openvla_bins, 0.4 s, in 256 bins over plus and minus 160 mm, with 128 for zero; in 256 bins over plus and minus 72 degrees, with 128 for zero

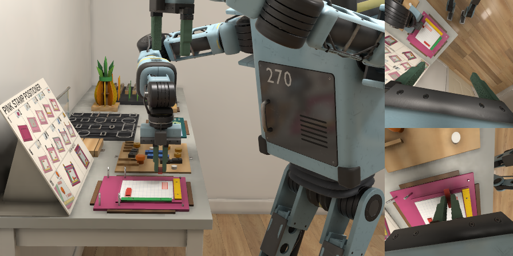R -90 110 1377, -3 97 26, 100 2 6, 11. L -48 -175 1062, -4 97 25, 54 23 -81, 110. Base. Camera 1325, 4 -97 -25

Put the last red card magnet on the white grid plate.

138 146 105 128 128 128 19 128 128 128 128 128 128 255 128 128 128
